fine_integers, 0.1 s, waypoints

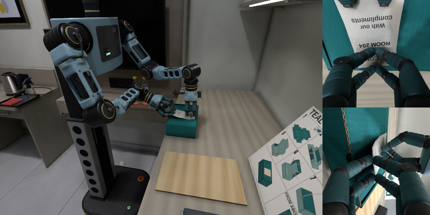R 415 20 945, 89 0 -45, 45 0 89, 0, tips 19 -11 129, 19 1 127, -19 4 127, -19 -9 129. L 505 31 937, 5 0 -100, -1 100 0, 0, tips 19 4 131, 19 -8 131, -19 -8 130, -19 5 131. Base. Camera 546 -779 1389, -21 86 -46, 97 23 -2
41462,1964,94484,15486,15420,9502,0,1866,-1060,12920,1857,131,12656,-1857,354,12730,-1857,-887,12895,50487,3115,93711,-99,30954,-7,0,1852,448,13067,1857,-819,13053,-1857,-767,13048,-1857,512,13085,0,0,0

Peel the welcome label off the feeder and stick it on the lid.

41472,1989,94484,15418,15394,9510,0,1866,-185,12482,1957,-1160,11810,-1757,-853,12062,-1757,318,12282,50445,3085,92383,-96,30917,-42,0,1865,-710,12455,1857,898,12143,-1857,995,12119,-1857,-1266,12063,27,16,3
